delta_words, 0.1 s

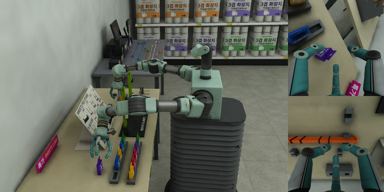R -247 978 1995, -10 99 2, -58 -5 -81, 32, tips 0 -24 147, 20 12 147, -21 12 146. L -275 935 1218, -9 66 -74, -6 -75 -66, 70, tips 0 43 147, 37 -21 147, -38 -22 147. Base. Camera 1052, -1 44 90, 100 3 0

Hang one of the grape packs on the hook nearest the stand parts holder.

R right 0 tipaway 0 open 1t500500500i500500500m500500500 L left 1 up 1 tipaway 3 cw 8 tipright 6 close 20t500488500i489506500m510506500 B500500500
